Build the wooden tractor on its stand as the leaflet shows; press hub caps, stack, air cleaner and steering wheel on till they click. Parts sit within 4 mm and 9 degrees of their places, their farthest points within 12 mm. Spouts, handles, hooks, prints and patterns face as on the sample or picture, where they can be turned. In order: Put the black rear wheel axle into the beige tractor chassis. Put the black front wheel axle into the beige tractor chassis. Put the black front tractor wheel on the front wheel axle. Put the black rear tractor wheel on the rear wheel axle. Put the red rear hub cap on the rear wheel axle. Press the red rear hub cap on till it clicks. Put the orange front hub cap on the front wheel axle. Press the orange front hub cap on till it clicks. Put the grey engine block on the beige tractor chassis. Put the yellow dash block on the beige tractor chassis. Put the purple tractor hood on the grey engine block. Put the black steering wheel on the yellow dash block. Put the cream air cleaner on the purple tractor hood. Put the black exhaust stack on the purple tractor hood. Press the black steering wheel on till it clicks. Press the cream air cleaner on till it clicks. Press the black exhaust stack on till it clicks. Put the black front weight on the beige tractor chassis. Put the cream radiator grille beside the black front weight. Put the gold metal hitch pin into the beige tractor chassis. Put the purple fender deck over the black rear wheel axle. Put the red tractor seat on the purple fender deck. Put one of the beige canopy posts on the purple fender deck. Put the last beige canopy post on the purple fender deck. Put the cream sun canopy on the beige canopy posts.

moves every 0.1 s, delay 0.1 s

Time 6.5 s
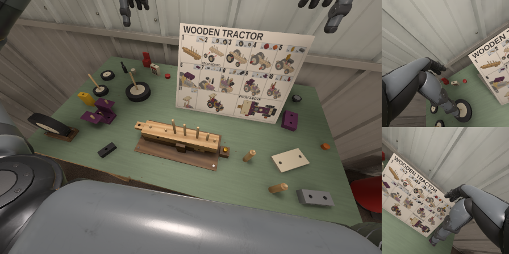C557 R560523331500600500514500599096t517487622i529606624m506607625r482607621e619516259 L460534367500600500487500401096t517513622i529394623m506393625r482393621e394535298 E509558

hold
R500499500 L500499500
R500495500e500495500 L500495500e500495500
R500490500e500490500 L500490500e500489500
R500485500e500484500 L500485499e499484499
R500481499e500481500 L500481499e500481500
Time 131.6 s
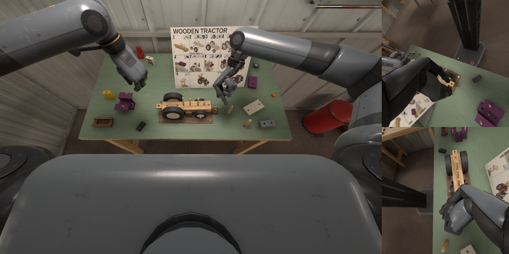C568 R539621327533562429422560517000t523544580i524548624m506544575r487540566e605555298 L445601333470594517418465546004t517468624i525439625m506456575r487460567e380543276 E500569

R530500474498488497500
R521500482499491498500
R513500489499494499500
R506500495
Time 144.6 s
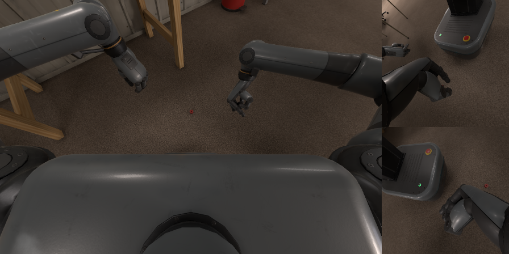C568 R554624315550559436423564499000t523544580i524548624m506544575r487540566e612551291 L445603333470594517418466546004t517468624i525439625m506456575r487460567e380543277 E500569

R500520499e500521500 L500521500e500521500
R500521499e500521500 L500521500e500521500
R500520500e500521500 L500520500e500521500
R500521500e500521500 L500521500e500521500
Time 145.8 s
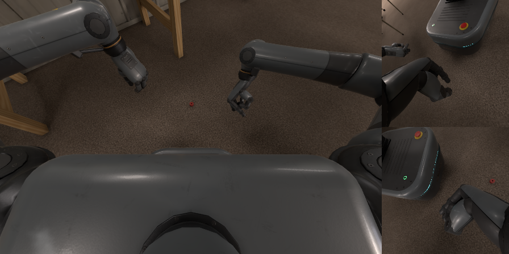C568 R554623315550559436423564499000t523544580i524548624m506544575r487540566e612551291 L445603333470594517418466546004t517468624i525439625m506456575r487460567e380543277 E500569

R500513500e501515500 L500512500e500515500
R500509500e501511499 L500509499e500511499
R500505500 L500505500
hold
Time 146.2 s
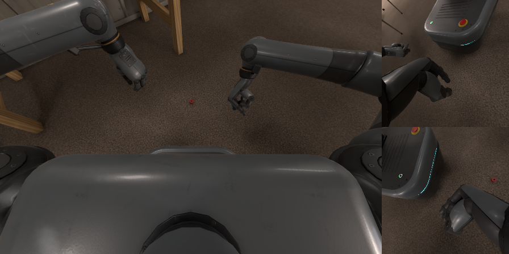C568 R554621315550559436423564499000t523544580i524548624m506544575r487540566e612551291 L445601333470594517418466546004t517468624i525439625m506456575r487460567e380543277 E500569

hold
hold
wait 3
L504505502500498499500t500505500i501495500
L509512505499496499500t500511500i501490500
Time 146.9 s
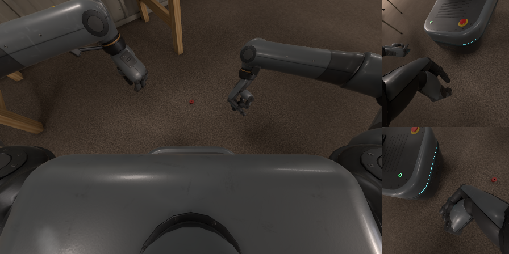C568 R554622315550559436423564499000t523544580i524548624m506544575r487540566e612551291 L445602334470594517418466546005t517469624i525438625m506456575r487460567e380544277 E500569

L516522510498493498500t500513500i501487500
L522529515498489496500t500510500
L526535518498487495500
L528537519498486495500
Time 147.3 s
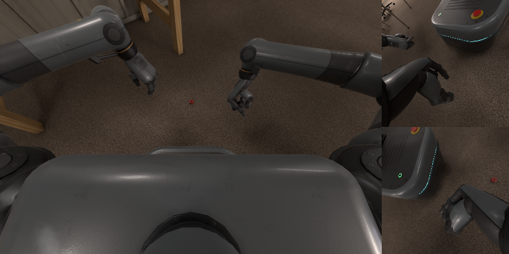C568 R554622315550559436423564499000t523544580i524548624m506544575r487540566e612551291 L454614339473596509410472534025t517482624i526425625m506456575r487460567e385554284 E500569

L529538519499486495500
L529538519499486495500
L529539519499486494500
L528539519500486494500
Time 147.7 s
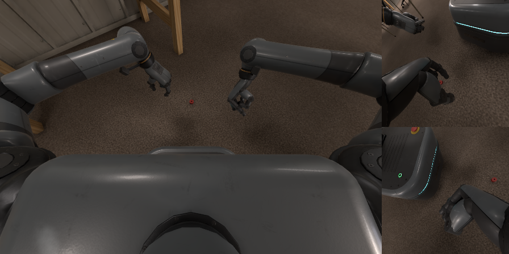C568 R554622315550559436423564499000t523544580i524548624m506544575r487540566e612551291 L465629346478598502404478518026t517483624i526425625m506456575r487460567e391563289 E500569

L528538518500486494500
L528538519500486494500
L529539519501485495500e523522508
L528538519501485495500
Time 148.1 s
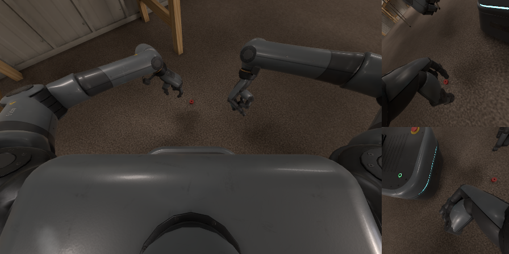C568 R554622315550559436423564499000t523544580i524548624m506544575r487540566e612551291 L479647355487599496401487494026t517483624i526425625m506456575r487460567e404576294 E500569

L529538519501486494500
L529538519502486494500
L528538518502486494500
L527538518502486494500
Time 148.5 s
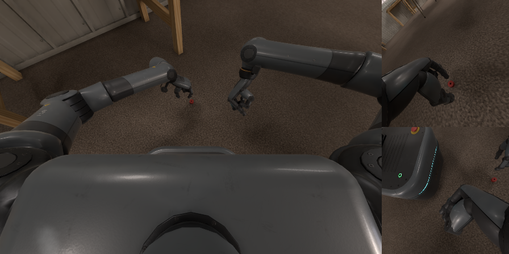C568 R554621315550559436423564499000t523544580i524548624m506544575r487540566e612551291 L490661362494600495403493477026t517483624i526425625m506456575r487460567e413583296 E500569

L524533517502487495500
L521527514502489496500
L514519510502492498500
L508512506502495499500
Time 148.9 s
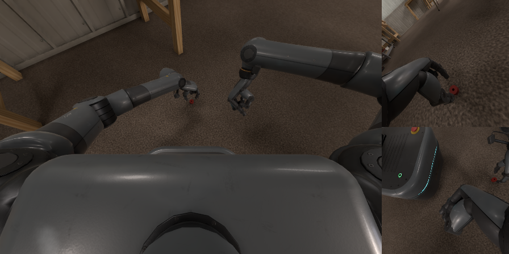C568 R554621315550559436423564499000t523544580i524548624m506544575r487540566e612551291 L500675368502600496408500460026t517483624i526425625m506456575r487460567e427590297 E500569

L503506503
hold
hold
hold
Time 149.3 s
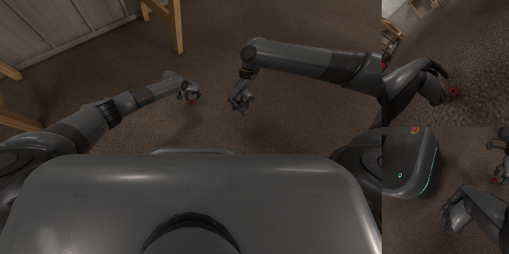C568 R554621315550559436423564499000t523544580i524548624m506544575r487540566e612551291 L501677370502600498409501458026t517483624i526425625m506456575r487460567e431592297 E500569

hold
L499501500
L498503500
L496507500500500499500
L494511499t500497500i500503500
L495514499t500494499i500505499
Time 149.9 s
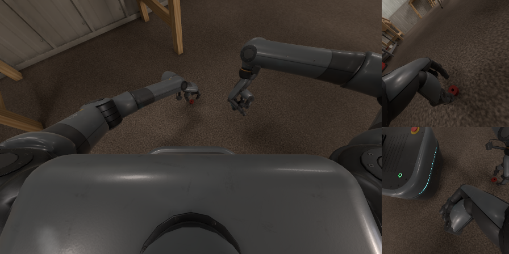C568 R554621315550559436423564499000t523544580i524548624m506544575r487540566e612551291 L500678370503600498409502458026t517483624i526425625m506456575r487460567e431592296 E500569

L498514500t500498500i500502500
L499511500
L500507500t500501500
hold
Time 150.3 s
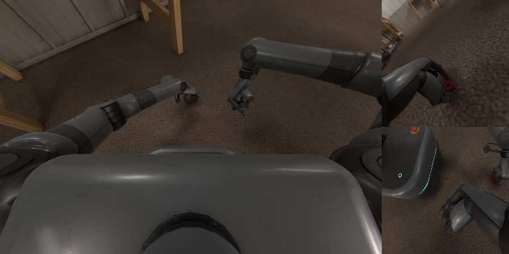C568 R554621315550559436423564499000t523544580i524548624m506544575r487540566e612551291 L498684369503600498409502458022t517480624i526427625m506456575r487460567e435594296 E500569

L500502500t500497500i500504500
Lt500491500i499509500
Lt499488500i499506500
Li499507500
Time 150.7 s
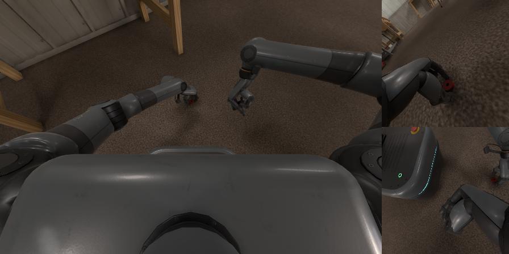C568 R554621315550559436423564499000t523544580i524548624m506544575r487540566e612551291 L498685370503600498409502458019t517480624i525431625m506456575r487460567e435594296 E500569

Lt500498499i500505499
Lt501492498i499511497m500500498r500500498
Lt502485496i499517494m500500497r500500497
Lt502482495i499517493m500500497r500500497
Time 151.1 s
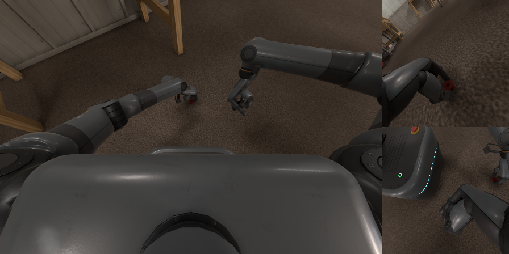C568 R554621315550559436423564499000t523544580i524548624m506544575r487540566e612551291 L499685370503600498409501458011t517474623i525437625m506456574r487460565e435593296 E500569

Lt502480495i498517494m500500497r500500497
Lt503481495m500500497r500500497
Lt503481495m500500497r500500497
Lm500500497r500500497
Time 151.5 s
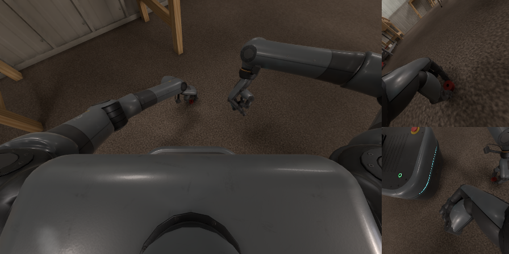C568 R554621315550559436423564499000t523544580i524548624m506544575r487540566e612551291 L499685369503600498409501458010t516474623i525438625m506456570r487460562e435594296 E500569

hold
Lm500500497r500499497
hold
hold
